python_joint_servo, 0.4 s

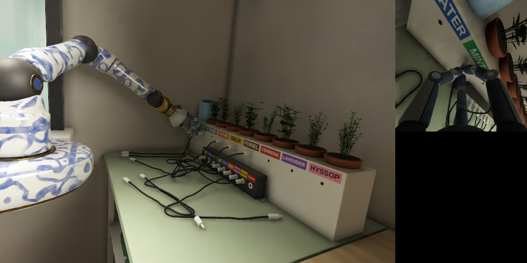R joints -68 63 -50 87 0 5 120, 686 303 132, 81 -5 -59, 22 -89 39, 6, tips 0 -5 146, 12 7 147, -10 7 147. Torso joints 510. Base. Camera 214 -676 321, 44 88 -17, 90 -43 8
arm.servo_j([-1.190, 1.108, -0.880, 1.520, -0.002, 0.086, 2.091])
arm.gripper.move(0.006)
arm.move_thumb(0.000, -0.005, 0.146)
arm.move_index(0.012, 0.007, 0.147)
arm.move_middle(-0.010, 0.007, 0.147)
torso.move(0.510)
base.move(0.000, 0.000, 0.000)

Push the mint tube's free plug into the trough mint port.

arm.servo_j([-1.219, 1.056, -0.870, 1.598, -0.019, 0.044, 2.063])
arm.gripper.move(0.031)
arm.move_thumb(0.000, -0.022, 0.146)
arm.move_index(0.018, 0.011, 0.147)
arm.move_middle(-0.023, 0.011, 0.145)
